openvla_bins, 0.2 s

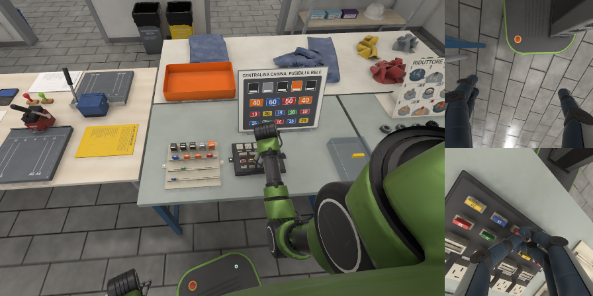R 171 67 926, -13 69 71, -66 47 -58, 0, tips 0 -3 143, 12 8 145, -12 0 143. L -272 577 740, -4 53 85, 24 83 -51, 126, tips 0 75 145, 12 -74 147, -12 -74 147. Base. Head -21 56. Camera 1656, 0 -56 -83

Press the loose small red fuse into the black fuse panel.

128 127 127 128 128 128 0 128 128 128 128 128 128 128 128 128 128 128 128 128 128 128 255 128 128 128 128 128 128 128 128 128 128 128 128 128 128
